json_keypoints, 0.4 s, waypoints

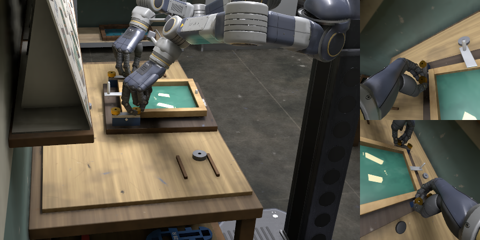R 514 -158 79, -1 1 -100, 75 66 0, 16, tips 16 29 124, 24 59 125, 7 62 125, -10 42 56, -22 41 51. L 530 103 79, 0 0 -100, -94 -33 0, 15, tips 19 -31 124, 25 -63 126, 5 -58 124, -10 -43 56, -22 -42 50. Base. Camera 734 1411 727, -22 -86 -46, -97 22 5
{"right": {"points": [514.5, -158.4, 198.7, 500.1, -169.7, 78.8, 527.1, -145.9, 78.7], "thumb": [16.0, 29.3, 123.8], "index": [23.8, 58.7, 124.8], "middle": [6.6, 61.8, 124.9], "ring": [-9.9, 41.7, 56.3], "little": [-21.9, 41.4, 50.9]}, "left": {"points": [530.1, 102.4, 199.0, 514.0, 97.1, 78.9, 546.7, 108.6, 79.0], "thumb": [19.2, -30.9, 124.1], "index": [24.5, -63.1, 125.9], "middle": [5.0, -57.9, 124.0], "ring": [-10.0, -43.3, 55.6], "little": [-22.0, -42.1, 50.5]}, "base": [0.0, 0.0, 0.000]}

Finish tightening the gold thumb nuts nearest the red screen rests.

{"right": {"points": [515.2, -159.7, 198.9, 500.5, -176.5, 78.9, 528.8, -142.1, 78.8], "thumb": [16.3, 24.6, 123.9], "index": [24.0, 63.5, 125.1], "middle": [6.8, 66.7, 125.1], "ring": [-9.7, 40.7, 57.3], "little": [-21.7, 41.4, 51.5]}, "left": {"points": [531.4, 101.8, 199.3, 513.3, 91.0, 79.2, 550.9, 112.2, 79.4], "thumb": [19.0, -26.0, 124.4], "index": [24.3, -67.8, 126.1], "middle": [4.8, -62.8, 124.1], "ring": [-10.0, -42.3, 55.6], "little": [-21.5, -41.7, 50.7]}}
